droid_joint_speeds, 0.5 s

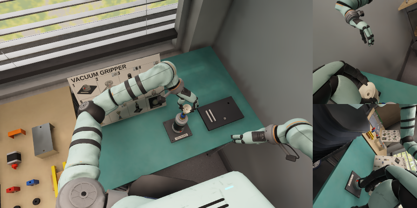R joints 25 85 -23 130 127 -70 -43, 334 -245 246, 27 0 -96, -18 98 -5, 40, tips 12 13 104, 18 65 106, 4 65 105. L joints 62 31 -46 91 121 -88 1, 421 -23 254, -20 -10 -98, 0 99 -10, 19, tips 12 -22 104, 17 -54 105, 3 -53 105. Torso joints 364. Base. Camera 78 82 953, 44 3 -90, 15 -99 4

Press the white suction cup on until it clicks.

[-0.01, 0.00, 0.00, -0.01, 0.01, 0.00, -0.01, 0.51, 0.000, 0.000, 0.000, 0.000, 0.000, 0.000, 0.000, 0.000, 0.000, 0.00, -0.01, 0.00, -0.01, 0.00, 0.00, 0.00, 0.91, 0.000, 0.000, 0.000, 0.000, 0.000, 0.000, 0.000, 0.000, 0.000, 0.000, 0.000, 0.000, 0.000]
